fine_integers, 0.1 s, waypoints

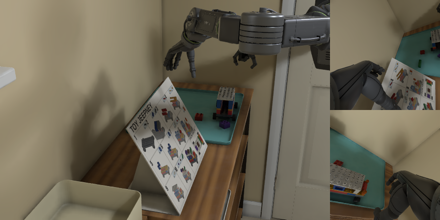R 451 -278 977, 0 0 -100, 99 -17 0, 40, tips 13 3 97, 13 75 98, 5 37 62, -8 34 55, -18 33 50. L 483 258 1119, 0 0 -100, -91 42 0, 81, tips 13 10 103, 18 -89 104, 3 -90 105, -11 -90 102, -24 -88 86. Base. Camera -78 1429 1570, 43 -80 -41, -88 -47 -1
45130,-27829,97683,24008,20232,25,4015,1287,345,9731,1263,7543,9843,531,3697,6204,-828,3382,5508,-1792,3296,4974,48291,25801,111869,16857,-26508,-18,8060,1265,1037,10330,1773,-8905,10425,334,-8955,10524,-1053,-9010,10210,-2364,-8789,8573,0,0,0

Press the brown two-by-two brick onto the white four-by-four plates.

45137,-27794,97694,24071,20264,182,4023,1448,349,9739,1331,7507,9840,532,3699,6214,-831,3396,5567,-1773,3297,4985,48274,25738,111884,16861,-26510,-11,8060,1266,1033,10331,1773,-8905,10425,334,-8955,10524,-1053,-9010,10210,-2364,-8789,8573,-2552,-2099,-2031
